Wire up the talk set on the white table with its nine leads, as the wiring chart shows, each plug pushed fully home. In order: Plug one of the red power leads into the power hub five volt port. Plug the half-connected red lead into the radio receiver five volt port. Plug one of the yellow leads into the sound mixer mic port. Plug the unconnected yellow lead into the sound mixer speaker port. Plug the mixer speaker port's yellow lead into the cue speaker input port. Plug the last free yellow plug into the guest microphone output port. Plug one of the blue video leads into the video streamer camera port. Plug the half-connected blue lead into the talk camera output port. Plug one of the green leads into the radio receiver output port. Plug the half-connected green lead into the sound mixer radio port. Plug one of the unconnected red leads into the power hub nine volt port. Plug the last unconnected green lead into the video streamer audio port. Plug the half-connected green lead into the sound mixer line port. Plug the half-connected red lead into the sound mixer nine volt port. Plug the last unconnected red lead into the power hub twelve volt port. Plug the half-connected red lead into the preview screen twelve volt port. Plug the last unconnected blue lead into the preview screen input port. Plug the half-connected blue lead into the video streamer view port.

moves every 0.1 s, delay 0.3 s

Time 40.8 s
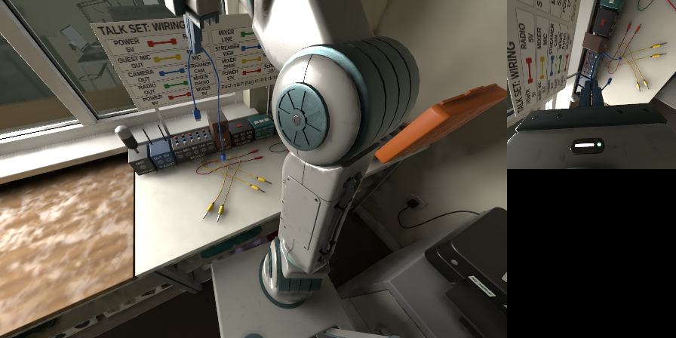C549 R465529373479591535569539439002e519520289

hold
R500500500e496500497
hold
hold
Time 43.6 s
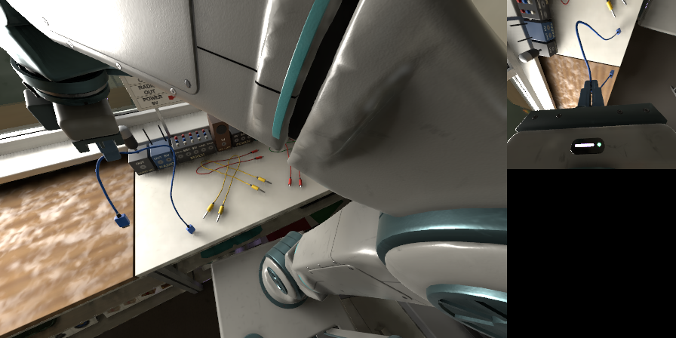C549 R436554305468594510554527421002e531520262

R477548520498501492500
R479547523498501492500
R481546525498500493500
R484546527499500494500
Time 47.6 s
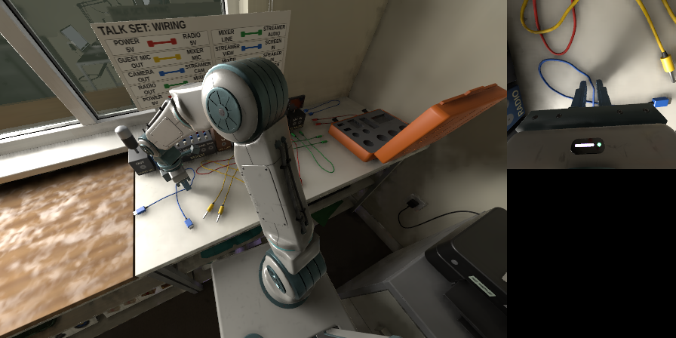C549 R435634347506600504560500420018e497529309

R500498500
R500489500
R501476501
R503463503
R508458506501501499500
R520470516502501496500
R534487526504501494500
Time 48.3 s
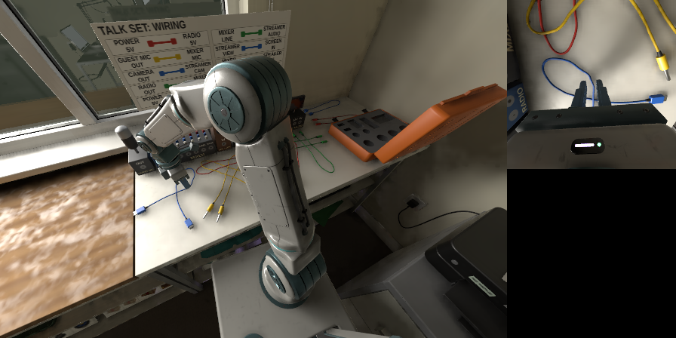C549 R436629347506600504560500420018e499528307

R541499532504501493500
R542501532505501493500
R542502532505501493500
R542502532505501493500
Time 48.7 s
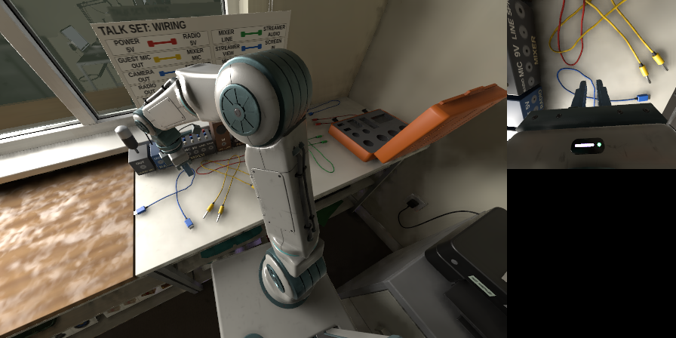C549 R443617353510599507559500419018e504525303

R542501532505502493500
R541501532505502493500e508501507
R542501532505501493500
R542502532505501493500
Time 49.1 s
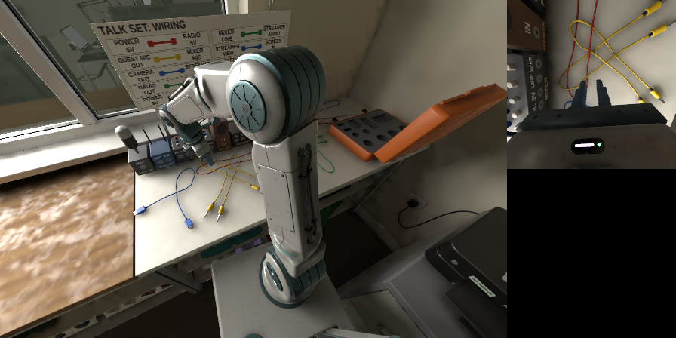C549 R461618366520597513557500418018e507524303

R542502531505501493500
R542502531505501493500
R542501531505501493500
R539501531504501493500
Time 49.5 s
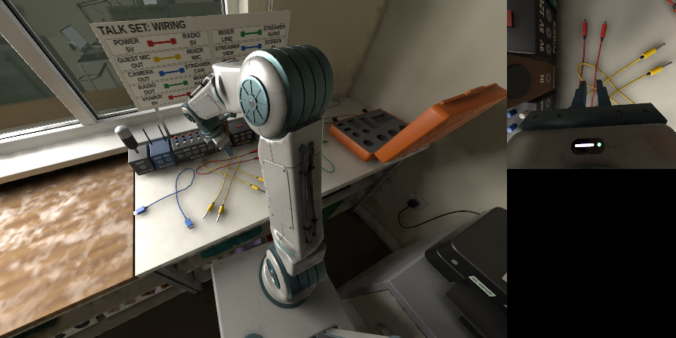C549 R478618379529594519555500417018e509525306

R532501525504501495500
R524501518503501496500
R513499510
hold
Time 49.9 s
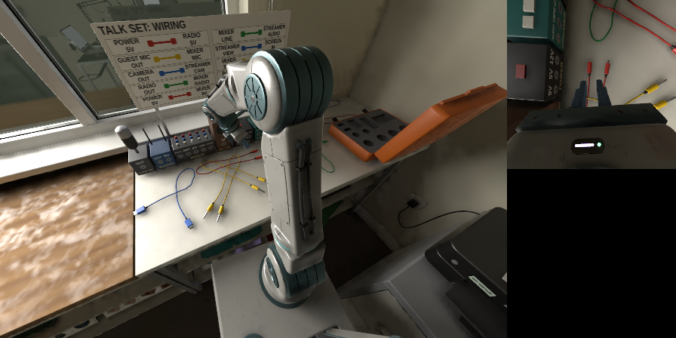C549 R495619392539589524554500416018e511526310

R500500500
hold
R500500500500500500505
R500501500500503500500
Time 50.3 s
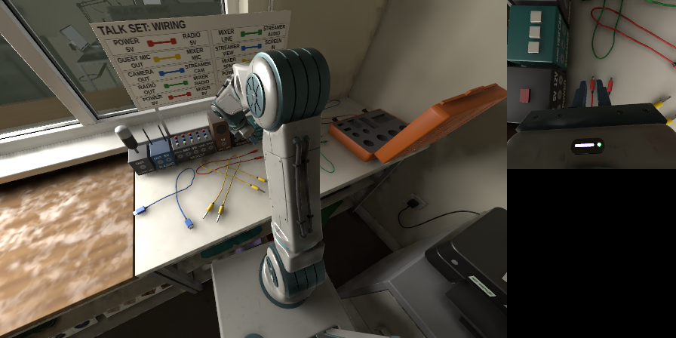C549 R501619397542587526553500415018e511527312

R499505500500506499500
R499515500500507499497
R500524500500507500500
R500526499501505500500
